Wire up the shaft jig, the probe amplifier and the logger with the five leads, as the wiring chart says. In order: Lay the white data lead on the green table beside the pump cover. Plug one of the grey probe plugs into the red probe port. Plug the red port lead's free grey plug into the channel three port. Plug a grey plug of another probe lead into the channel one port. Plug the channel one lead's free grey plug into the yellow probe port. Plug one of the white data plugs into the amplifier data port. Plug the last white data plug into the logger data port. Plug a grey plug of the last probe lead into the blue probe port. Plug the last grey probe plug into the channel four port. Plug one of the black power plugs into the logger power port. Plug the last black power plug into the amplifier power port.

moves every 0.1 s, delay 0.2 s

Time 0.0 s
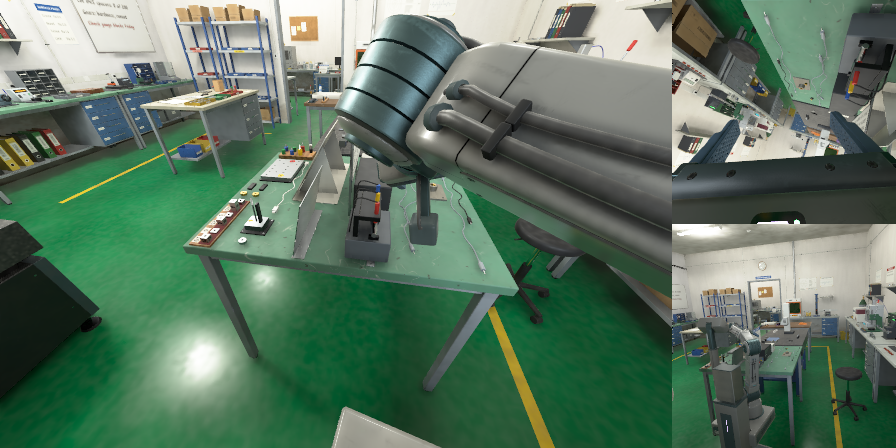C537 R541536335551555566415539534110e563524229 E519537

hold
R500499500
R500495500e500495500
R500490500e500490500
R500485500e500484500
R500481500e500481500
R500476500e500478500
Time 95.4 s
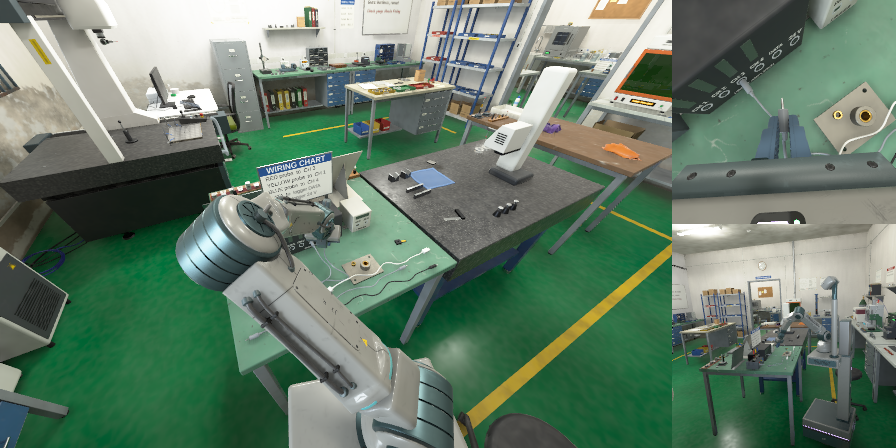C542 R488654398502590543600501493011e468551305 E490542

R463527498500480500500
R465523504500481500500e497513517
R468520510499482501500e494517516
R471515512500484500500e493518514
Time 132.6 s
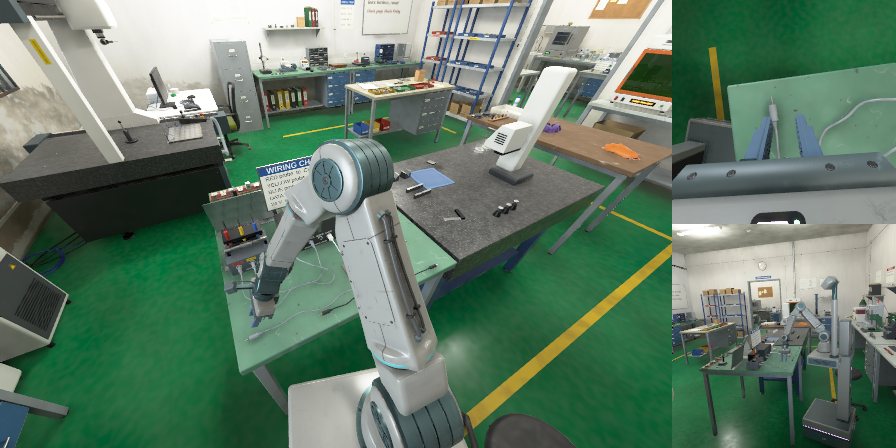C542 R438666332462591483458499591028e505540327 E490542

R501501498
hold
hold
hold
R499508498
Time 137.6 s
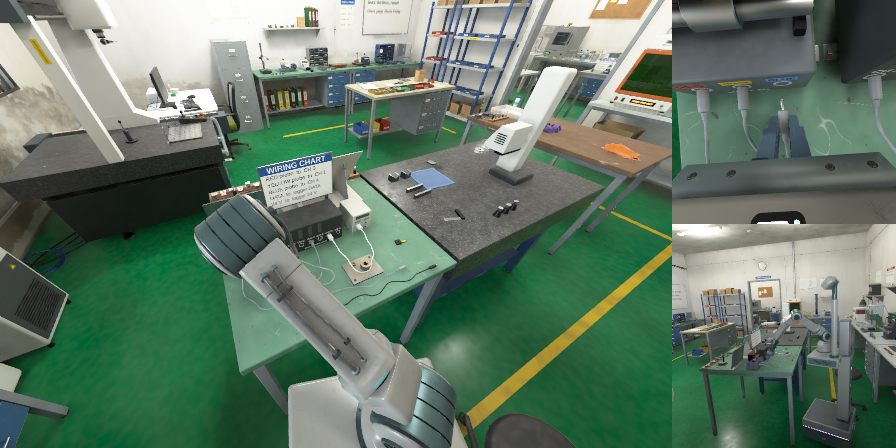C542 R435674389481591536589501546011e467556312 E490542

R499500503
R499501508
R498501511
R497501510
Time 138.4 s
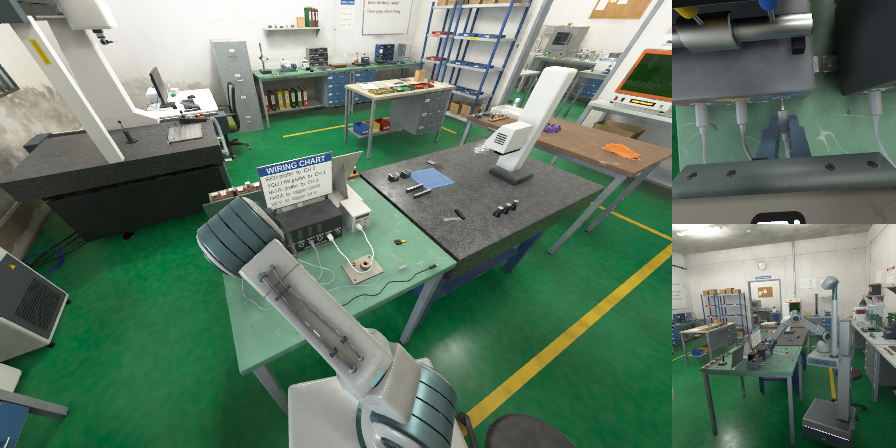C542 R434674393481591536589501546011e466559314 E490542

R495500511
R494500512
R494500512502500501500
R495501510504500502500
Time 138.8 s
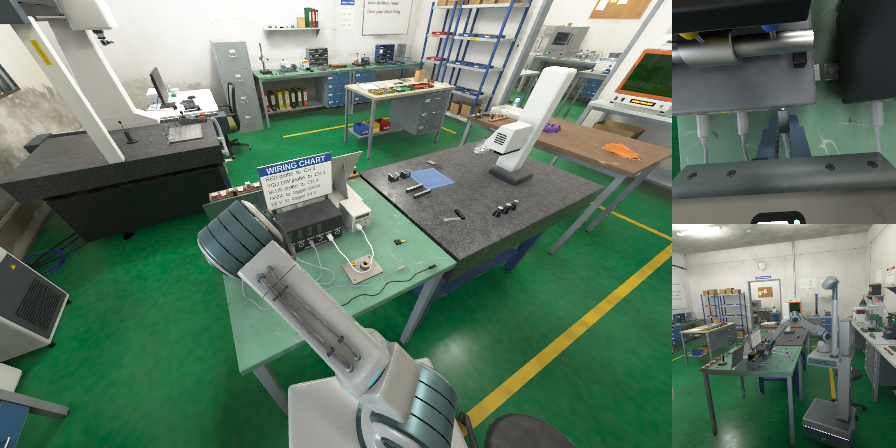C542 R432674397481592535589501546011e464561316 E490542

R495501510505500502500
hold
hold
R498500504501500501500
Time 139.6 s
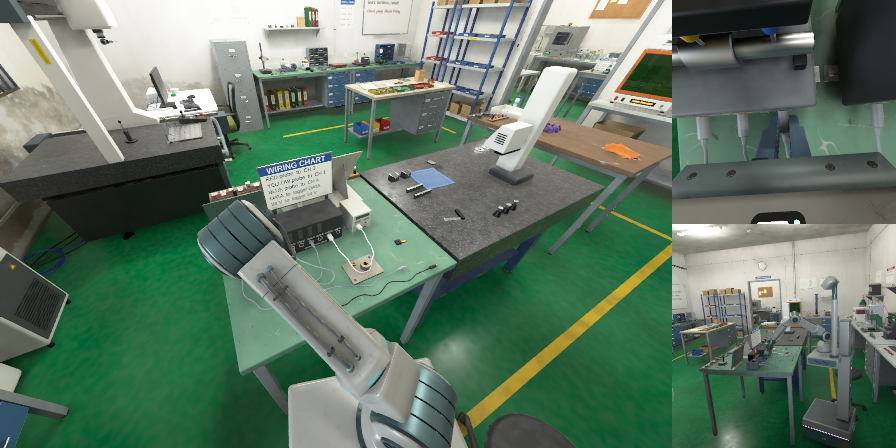C542 R432674396481591536589501546011e465561315 E490542

hold
hold
R502500499500500500512
hold
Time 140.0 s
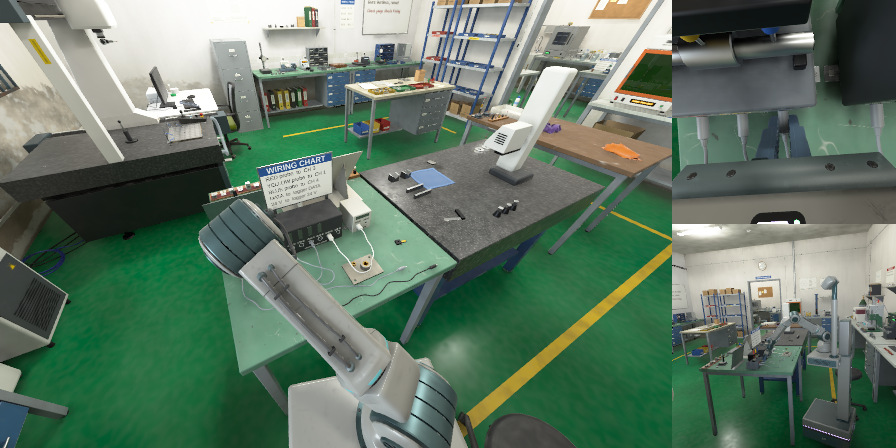C542 R432674396480591536589501546011e465560316 E490542

hold
hold
R501494498500502499500
R504483495500505500500
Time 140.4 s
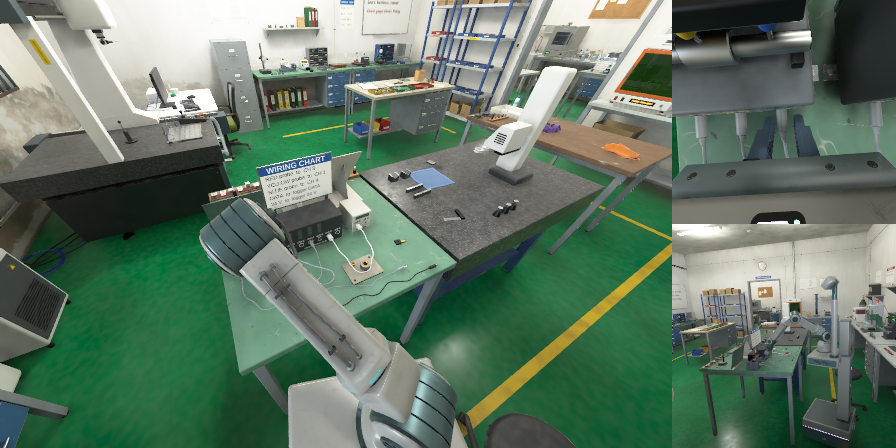C542 R432675396480591536589501546023e465560316 E490542

R509476491500509500500
R515477490500514500500
R521483490500517499500
R524487490501519499500
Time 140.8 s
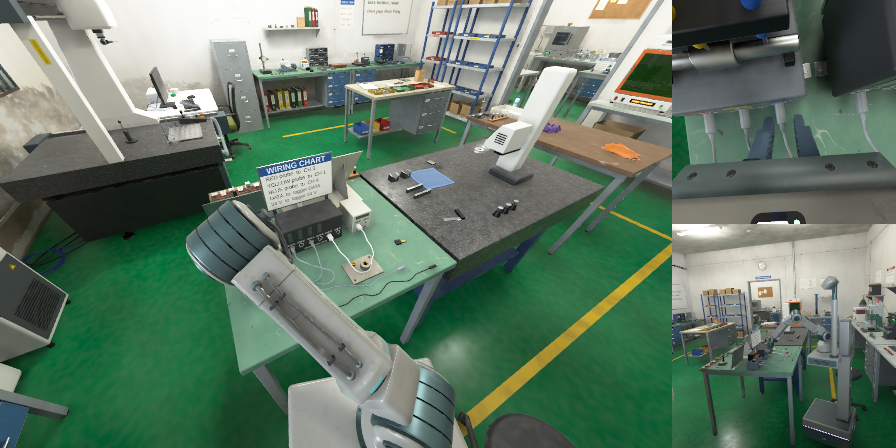C542 R435668394484591537593501538023e464557311 E490542

R529490490501520500500e489500472
R533492491501520500500
R540495494500520499504
R550497496500520499500
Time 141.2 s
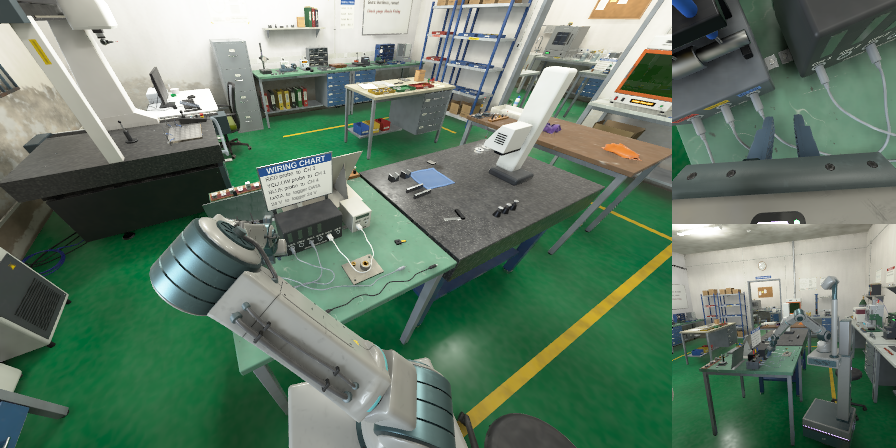C542 R445663390494591541599501512023e461555299 E490542

R557499499500519500500
R560501501501518500500
R561503503500517499500
R560503504500517499500e506499514
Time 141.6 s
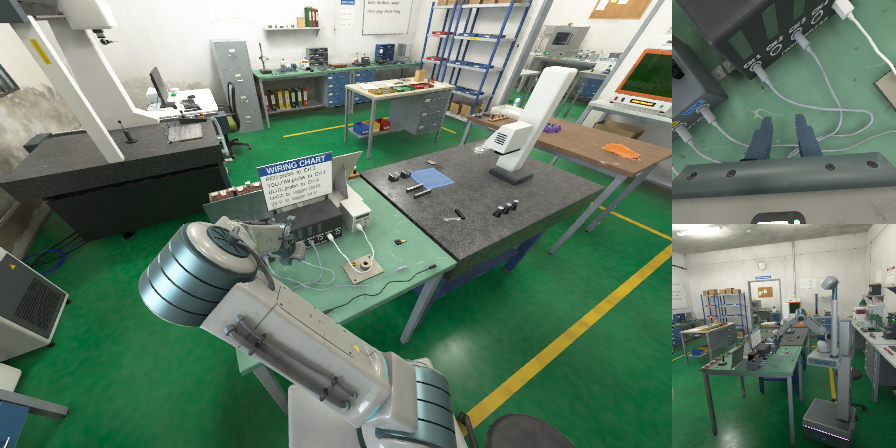C542 R462662388504591541599501488027e461554296 E490542

R560502504500516500500e507500517
R561503503500516500500e508500519
R561503502500517499500e510500522
R560503503501517499500e511501523
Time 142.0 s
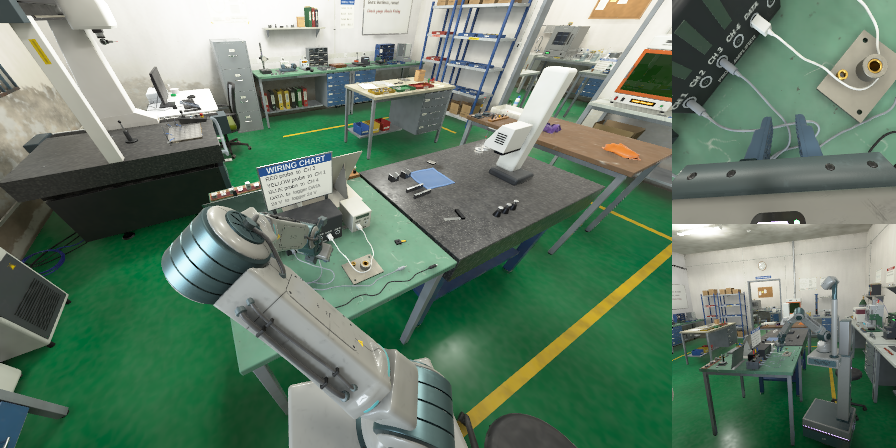C542 R489663389515591538593500463027e464553302 E490542

R560503503501517499500
R561503502500517500500
R560503502500517500500
R560502502500516500500
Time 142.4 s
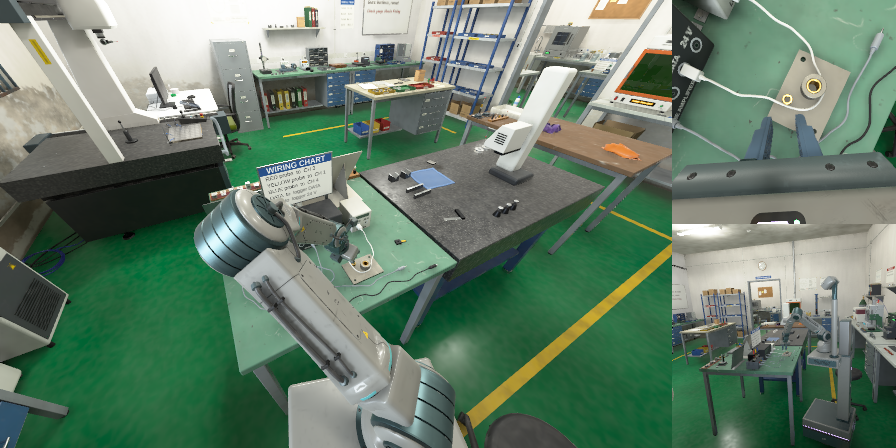C542 R511664390524591535583500444027e469553311 E490542

R559503502500516499500e514510529
R560503502500516499500e513513530
R558503502500516499500
R556502502501516500500
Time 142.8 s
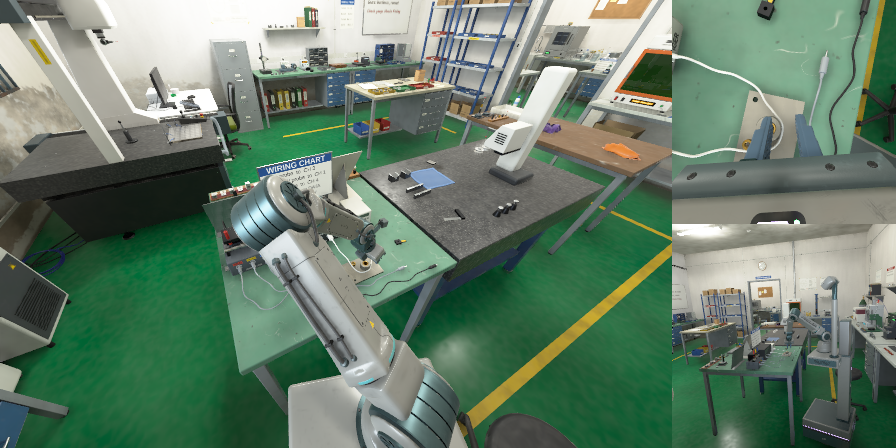C542 R537666391532591528566500425027e476555323 E490542

R548502501501514500500
R537502501500510499500
R522501500500506499500
hold
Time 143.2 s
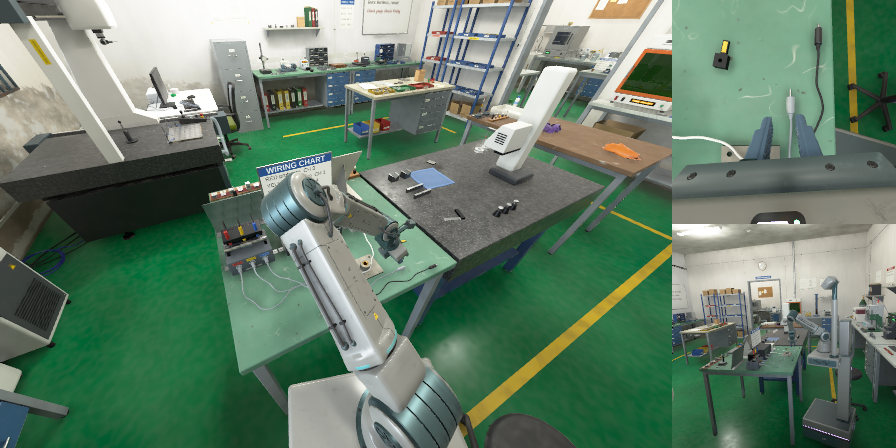C542 R558667392537591521549500413027e482560334 E490542

R502500500
hold
hold
hold
R500508500500501500500
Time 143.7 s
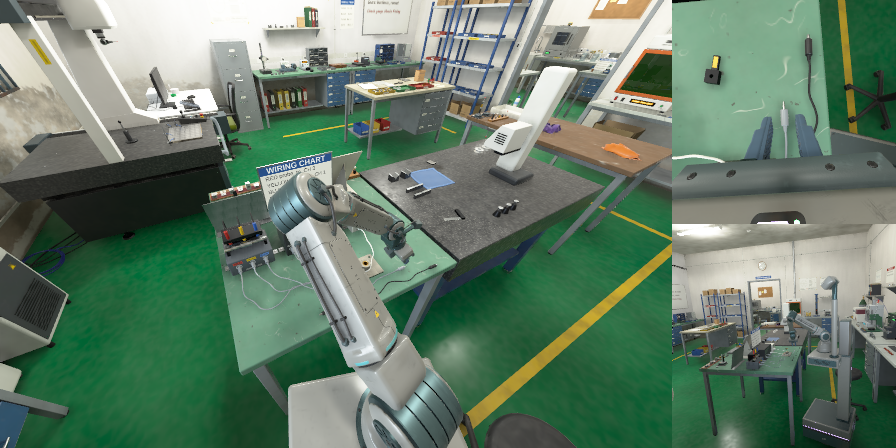C542 R562667392538590520546500411027e485562338 E490542

R501518501
R501526501500502500500
R501528501e505515514
R501526500
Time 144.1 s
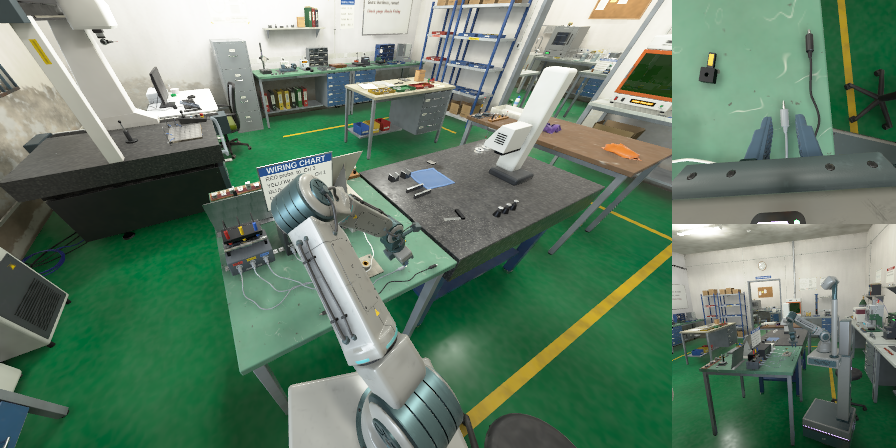C542 R563672393539590519545500411027e485563339 E490542

R500522501
R500515500
R500509500
hold
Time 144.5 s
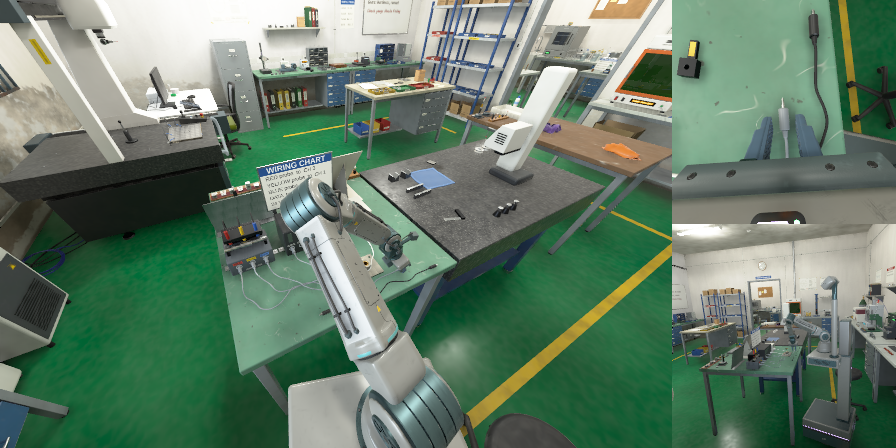C542 R563682393539590519544500410027e488568344 E490542

hold
hold
hold
R500501500
R500503500
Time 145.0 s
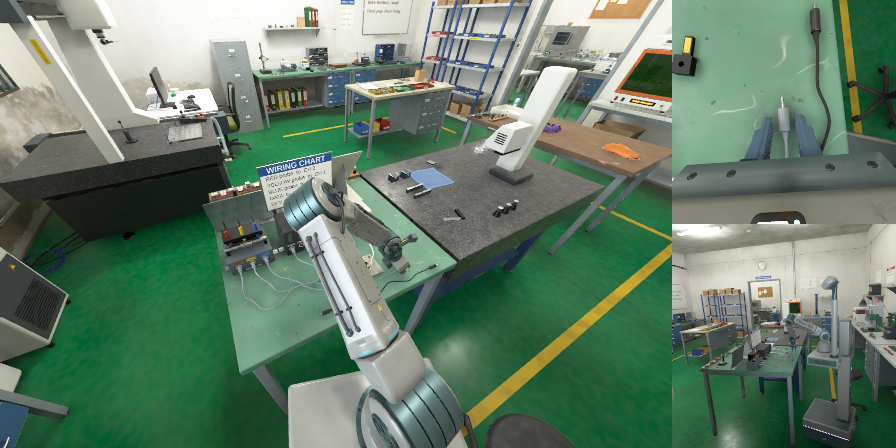C542 R563683393539590519544500410027e489569346 E490542

hold
hold
R500502500499500500473
hold
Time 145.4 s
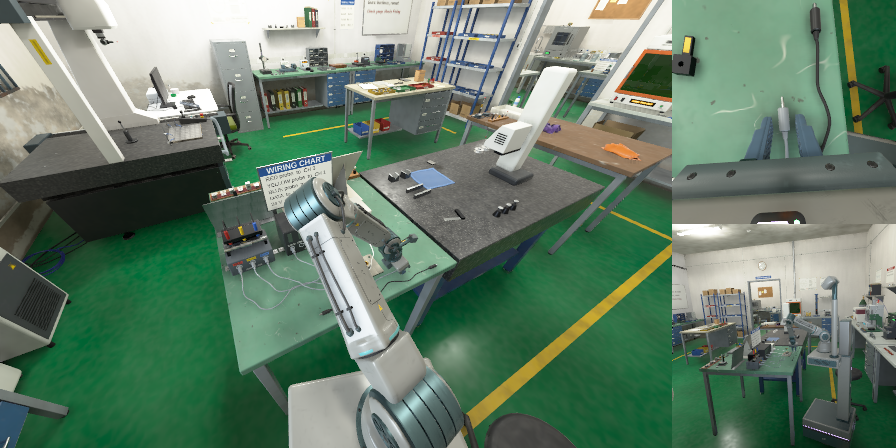C542 R563683393539590519544500410027e489569346 E490542

hold
hold
R500500499
R499492499
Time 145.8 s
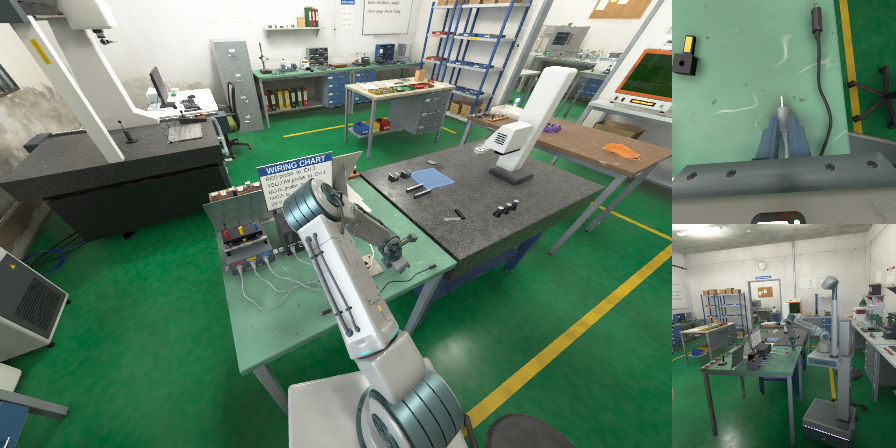C542 R563683393539590519544500410011e489570346 E490542

R498480500500499500500
R491467502500496500500
R483459504500493500500
R470459506500489500500
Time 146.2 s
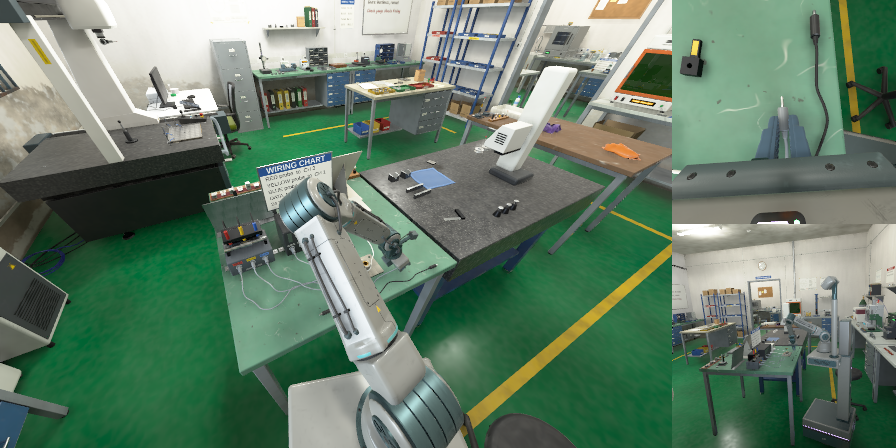C542 R562678393539590519545500411011e487568344 E490542

R460464507500485500500e481478465
R453470508500483500500e481481465
R450473509500482500500e483483466
R448478511501482500500
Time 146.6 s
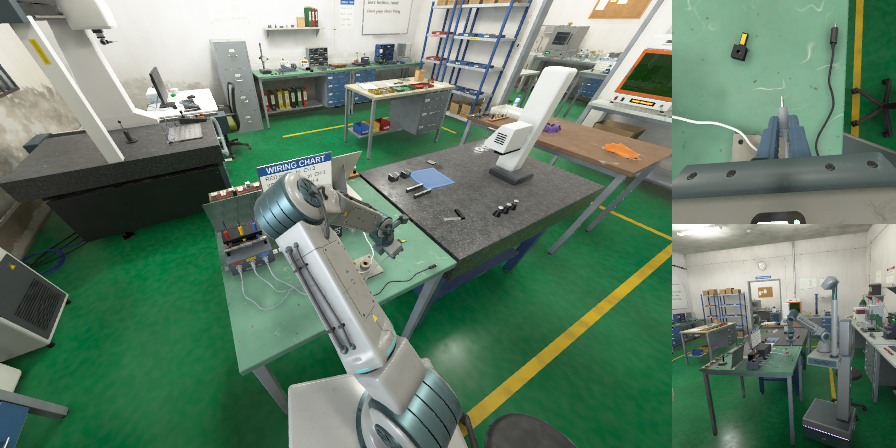C542 R549663395535590525560500420011e481558332 E490542

R448484511500481500500
R456491510500481500500
R465498509500481500500
R474504508500480501500
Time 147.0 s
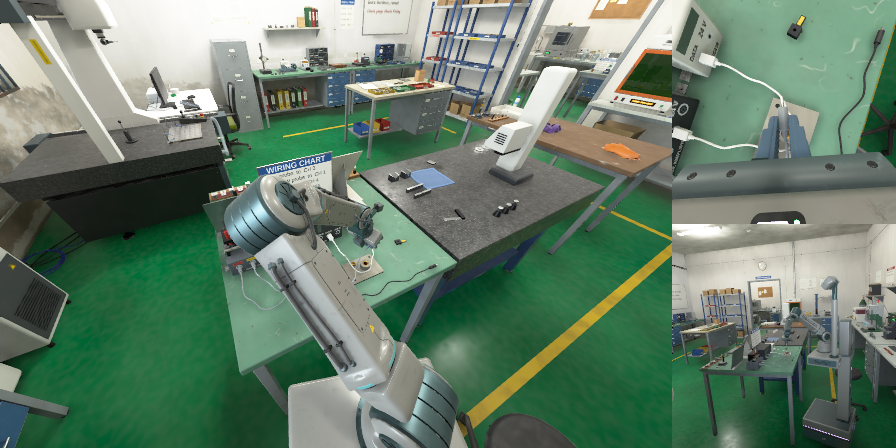C542 R529655399527590534578500438011e475552319 E490542

R477506507500480501500
R479508506500480501500
R479510506500481500500
R480513507500481500500
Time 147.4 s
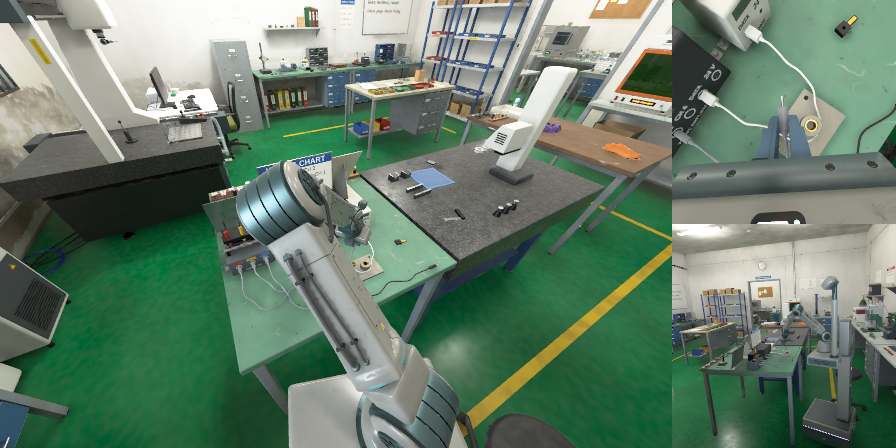C542 R518656402516590540592500461011e482546318 E490542

R480514507500480500500
R481514506500480501500
R481514506500481501500
R480514506500481501500
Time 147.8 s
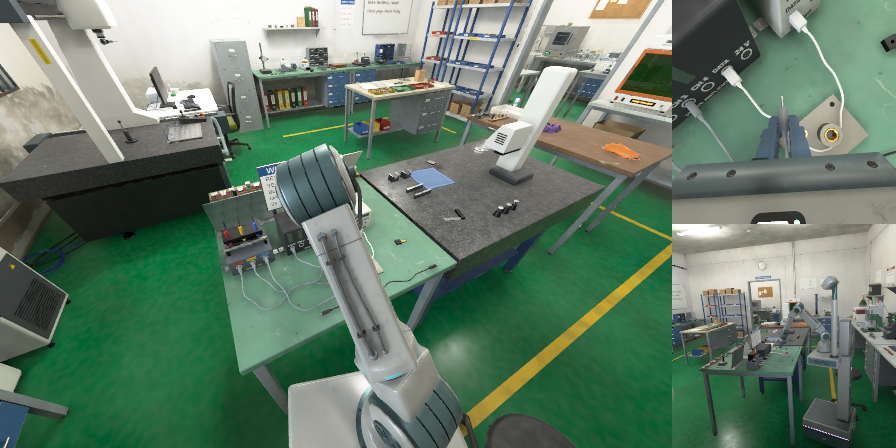C542 R510661405505590544599500488011e493542323 E490542

R479514507500480501500
R478514508500480501500
R476514511500481501500
R473514513500482500500
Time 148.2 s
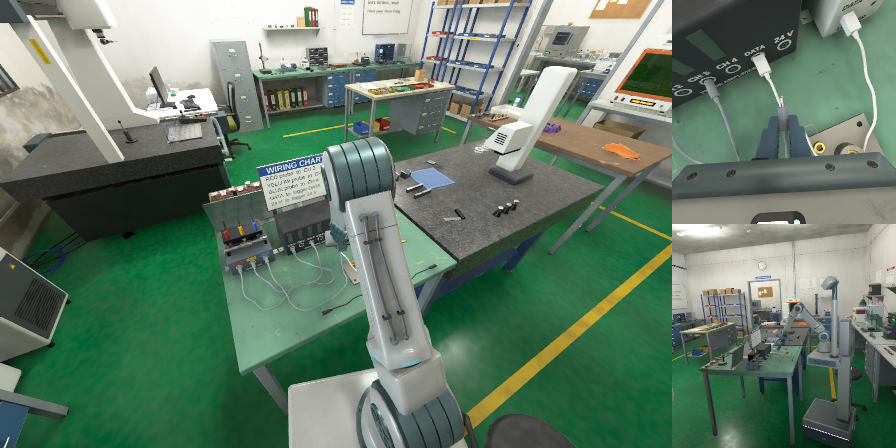C542 R502666408493590544599501515011e508542331 E490542

R473514514500483500500e503517518
R477511513500486500500e500515515
R482508511500489501500e500512512
R489504506e500507507
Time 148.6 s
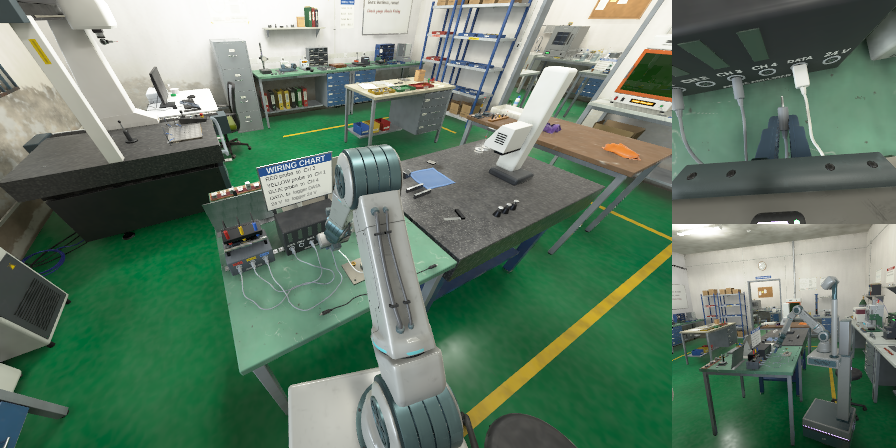C542 R491672413482590541592501539011e514548339 E490542

R496502502500498500500e500503503
Re501500500
Re500500500
hold
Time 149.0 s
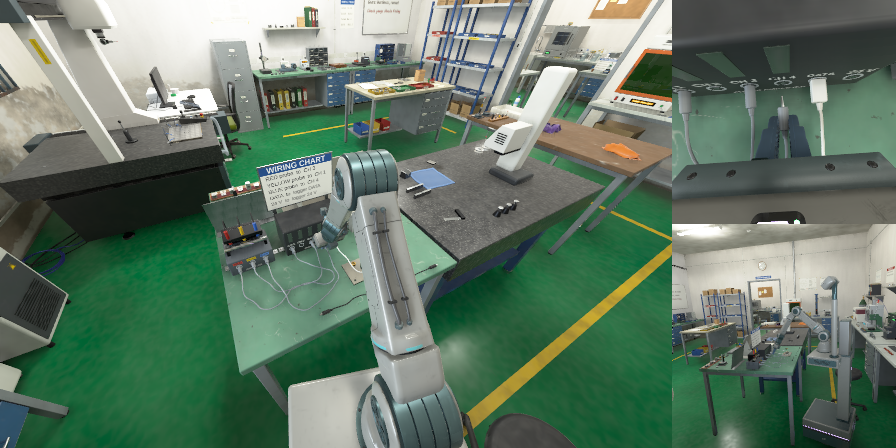C542 R487674415479590539589501546011e513551342 E490542

hold
hold
R499500505e495502501
R497501509501500500500e490505502
R495501511e489506502
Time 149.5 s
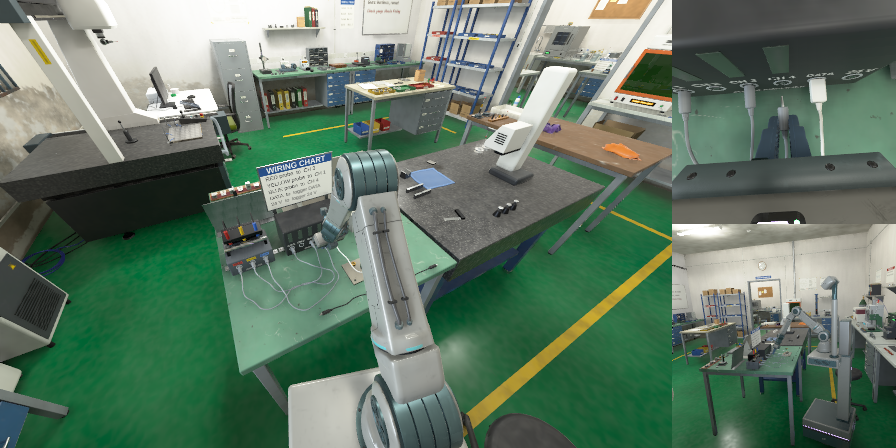C542 R487674415479590539589501546011e513551342 E490542

R495501509e491505502
R496500508e492505501
R497500509e492505501
R495499509e493505502
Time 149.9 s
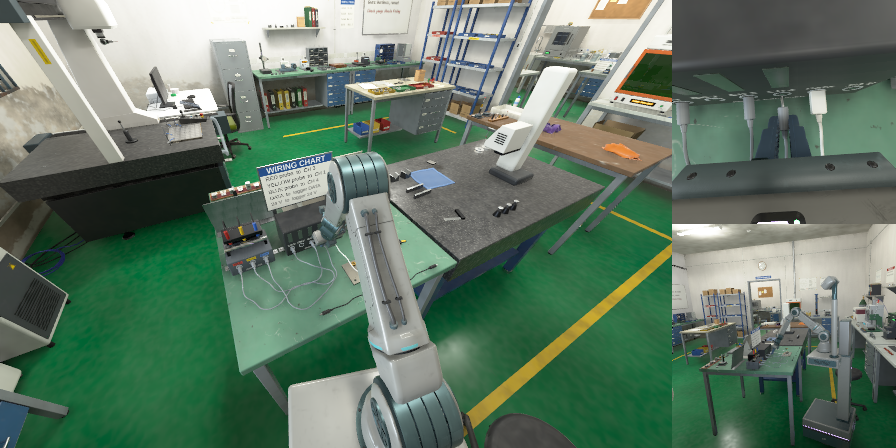C542 R486674419479589540589501546011e510553343 E490542

R494499511e492505502
R493499513e492506503
R492500514e495507504
R493501514503500501500e506504505
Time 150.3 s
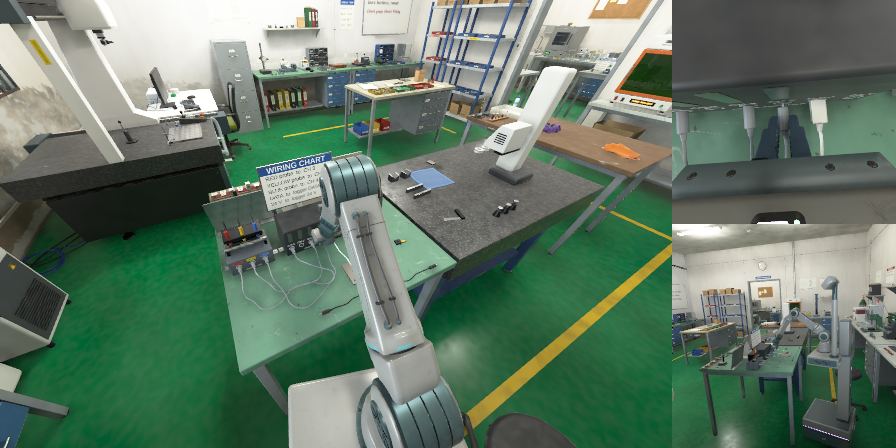C542 R485674422479590539589501546011e506555343 E490542

R495501511505500502500e516502506
R495501511505500503500e516501506
Re511501505
hold
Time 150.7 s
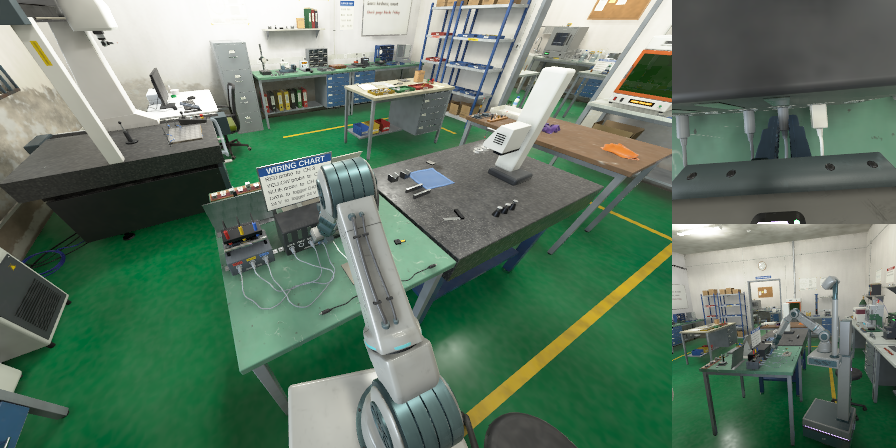C542 R484674423479590539589501546011e505556345 E490542

hold
hold
R498500505502500500500
R500499499500500499500
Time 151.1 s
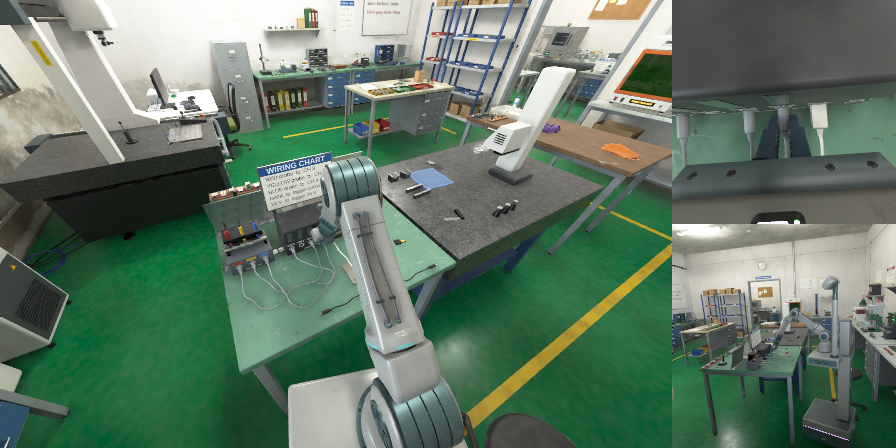C542 R484674423478589540589501546011e506556345 E490542

R501499498
hold
hold
R500499499500500500512
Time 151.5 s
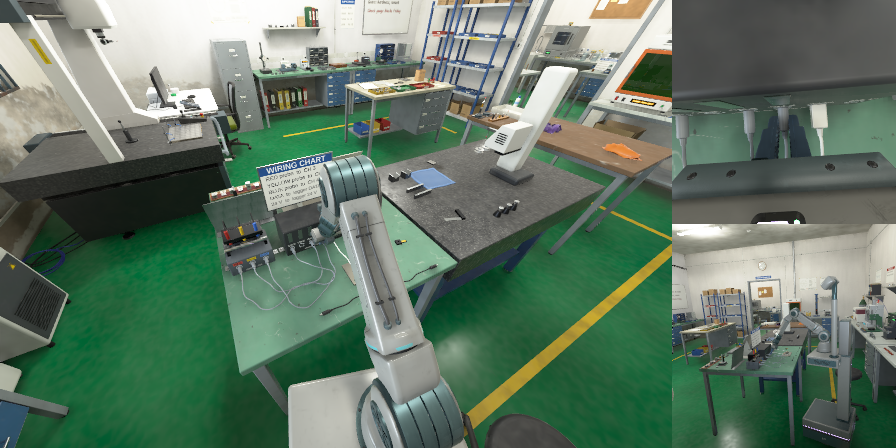C542 R485674422479589540589500546011e506555343 E490542

R501499499
hold
hold
R500499499
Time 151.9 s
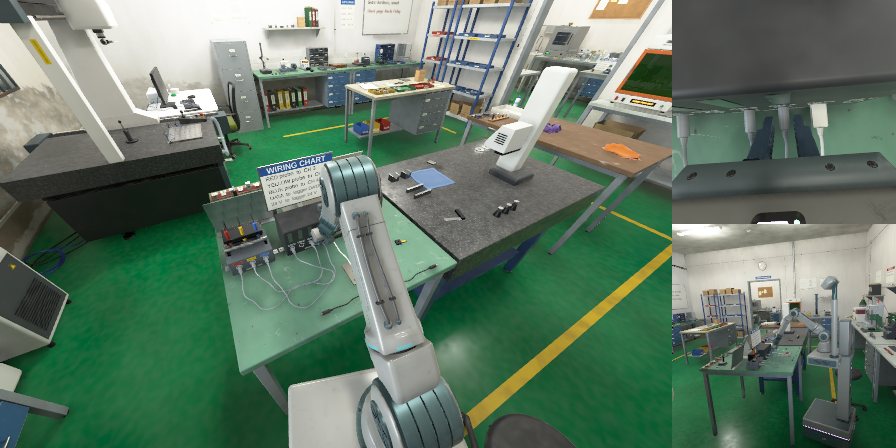C542 R485674422479589540589500546023e506555343 E490542

R502489496
R506478493499501500500
R516473491498507499500
R525477489496513498500
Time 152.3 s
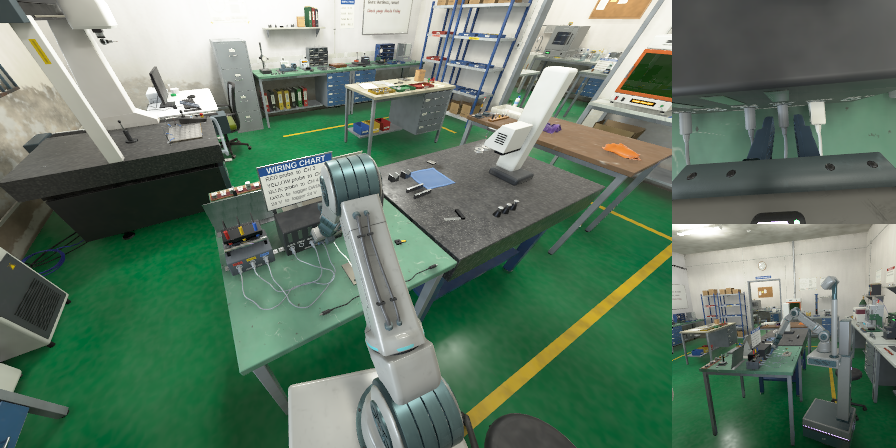C542 R485671421479589540589500546023e507554342 E490542

R533483488494517497500
R539486489494519498500
R545490493495520498500
R550492497496520498500
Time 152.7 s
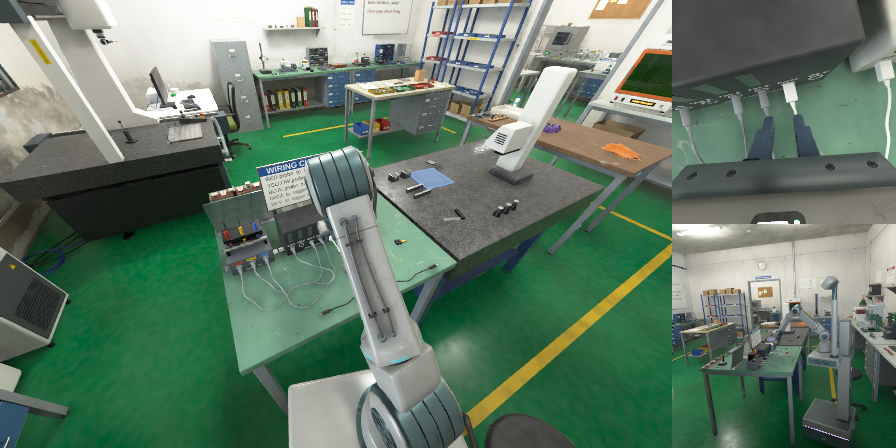C542 R496663417488592537596500529023e501547334 E490542

R553495501497520499500
R557496504498520500500
R561497506499521500500
R562497506499521500500e507510513
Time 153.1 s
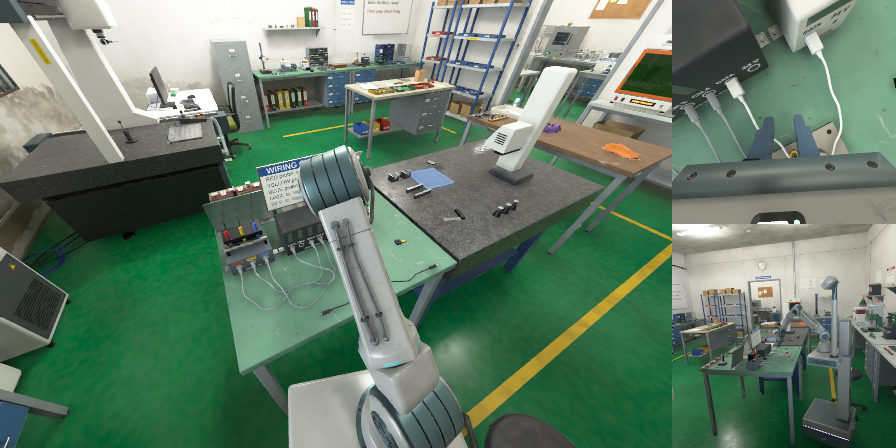C542 R516660416500594534600500501023e500547332 E490542

R561499503499520500500
R559500498499520500504
R557502493499520499500
R553503490500521499500
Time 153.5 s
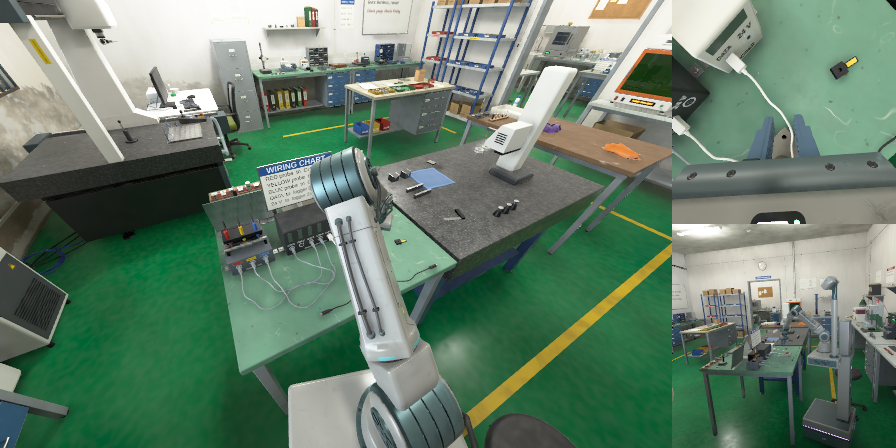C542 R540659417508595531596500473026e504549337 E490542

R547505487501520498500
R544505484502520498500
R542505481503520497500e500507507
R542506479503521497500
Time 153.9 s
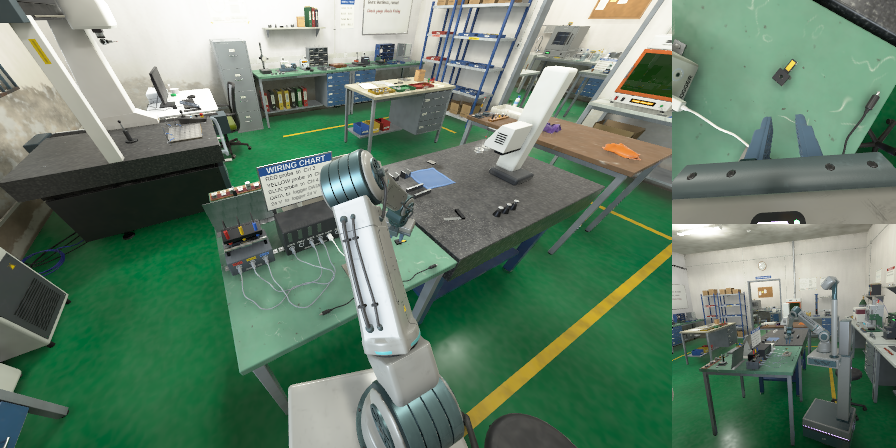C542 R561660413518595527585499447027e507552341 E490542

R541508477503520497500
R541509474502520497500
R540508473502520497500
R537508475502519498500
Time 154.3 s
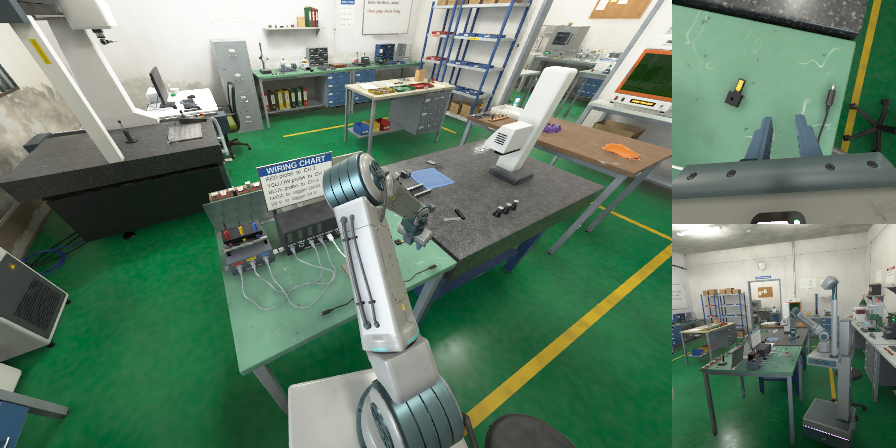C542 R578664405529593524566499425027e509555344 E490542

R531507479502516498500
R523505484502511498500
R511502492501506499500
R504500497
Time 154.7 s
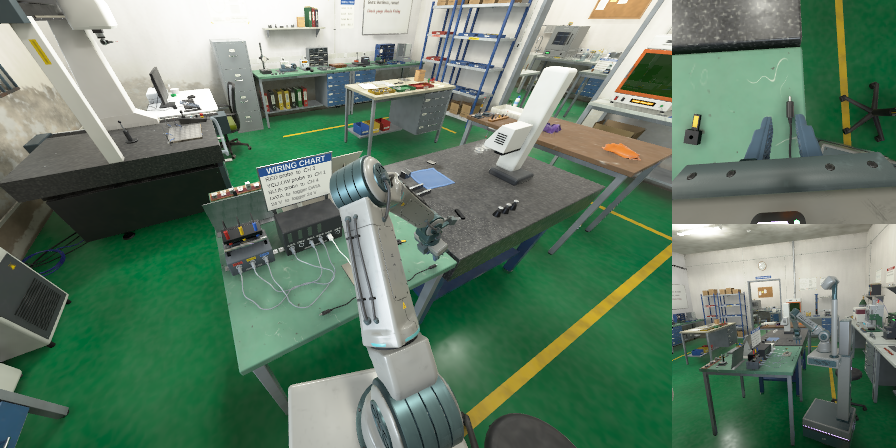C542 R592667395537591518546499411027e512559348 E490542

hold
R500500500
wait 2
R501509501
R502518502500501500500
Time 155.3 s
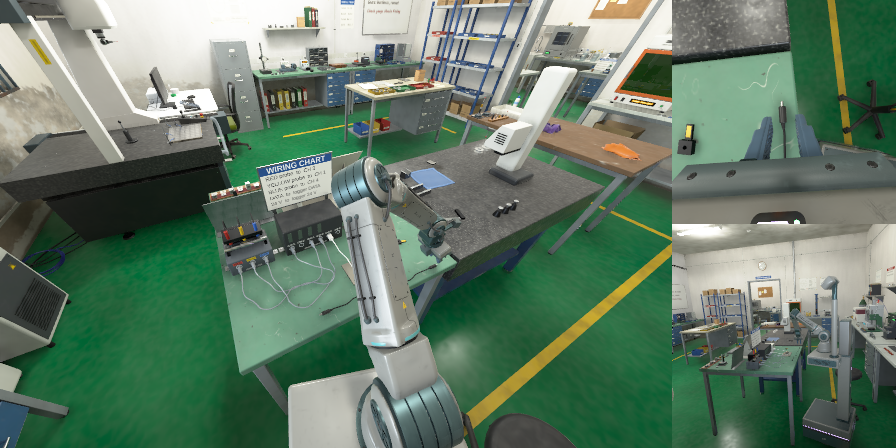C542 R594667394538591518543500409027e513559349 E490542

R502526503500502500500
R501528504e505519513
R501526502500501500500e506517511
R501522501
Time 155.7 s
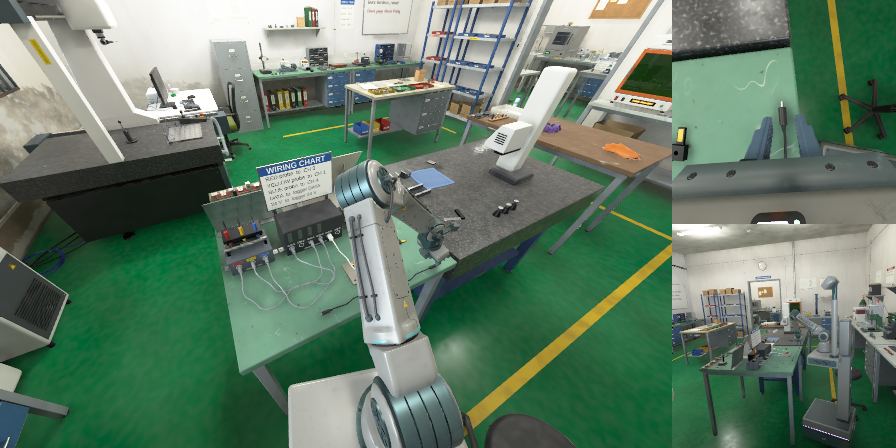C542 R594672394538591517542500409027e515563351 E490542

R500514500
R500508500
R500505500
R500504500
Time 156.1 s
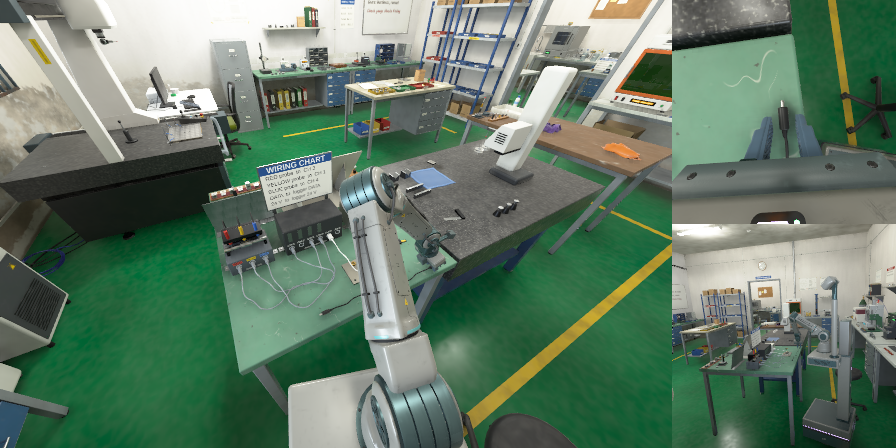C542 R595681395538591516540500408027e517568355 E490542

hold
R500502500
hold
hold
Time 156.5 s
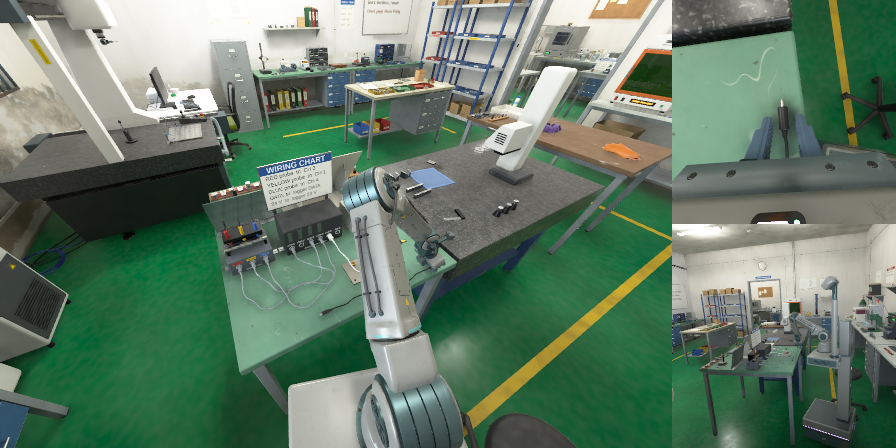C542 R595683395538591517540500409027e518568355 E490542

R500502500500500500473
hold
hold
hold
R500496500499499500500
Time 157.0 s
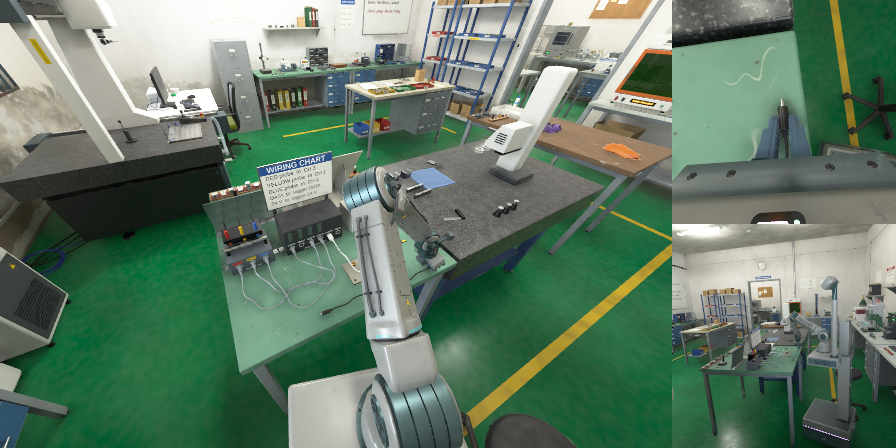C542 R594683395538591517541500409011e519568355 E490542

R499486501499498500500
R495474508500494500500
R488465515500489500500
R484468520500484500500
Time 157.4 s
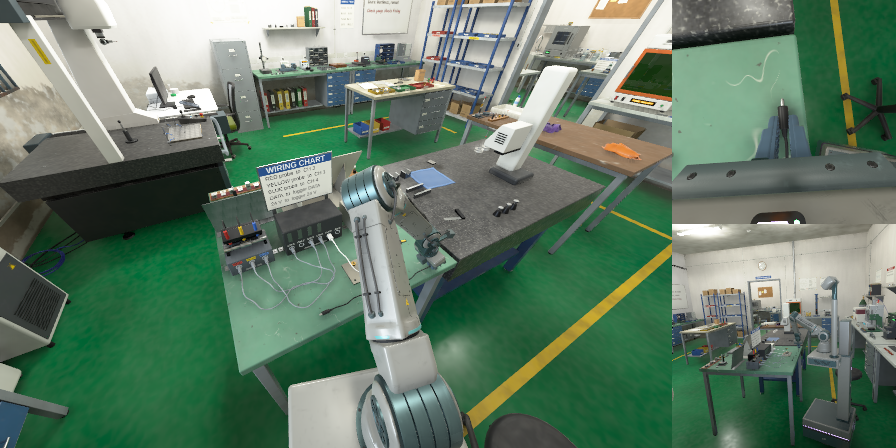C542 R594680396538591517542500409011e517567354 E490542

R483478521500481500500
R483489520500480500500
R481493520500480500500
R478494521500480500500
